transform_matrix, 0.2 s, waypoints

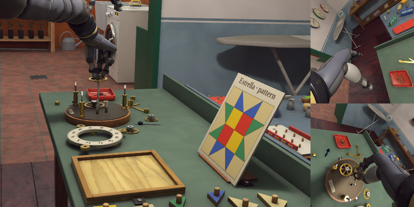R 460 -307 940, 3 1 -100, 93 37 3, 9, tips 15 34 124, 24 58 125, 6 60 125, -10 43 56, -22 42 51. L 630 -25 1109, 0 0 -100, -100 0 0, 96, tips 15 12 123, 21 -106 124, 4 -106 125, -13 -107 122, -28 -104 102. Base. Camera -137 -1465 1230, 55 79 -28, 83 -56 5
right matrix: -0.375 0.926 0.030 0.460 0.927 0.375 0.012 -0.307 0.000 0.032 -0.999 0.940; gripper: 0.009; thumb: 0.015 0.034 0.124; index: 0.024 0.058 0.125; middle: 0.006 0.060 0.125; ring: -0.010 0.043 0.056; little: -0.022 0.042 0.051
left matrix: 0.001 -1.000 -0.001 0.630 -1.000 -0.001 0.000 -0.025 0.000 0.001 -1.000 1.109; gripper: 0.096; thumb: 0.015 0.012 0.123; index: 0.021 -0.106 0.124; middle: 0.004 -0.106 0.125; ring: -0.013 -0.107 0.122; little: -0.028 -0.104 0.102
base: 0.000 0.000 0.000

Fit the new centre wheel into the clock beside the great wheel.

right matrix: -0.375 0.927 0.029 0.460 0.927 0.375 0.010 -0.307 -0.001 0.031 -1.000 0.935; gripper: 0.000; thumb: 0.017 0.049 0.119; index: 0.023 0.050 0.123; middle: 0.006 0.053 0.122
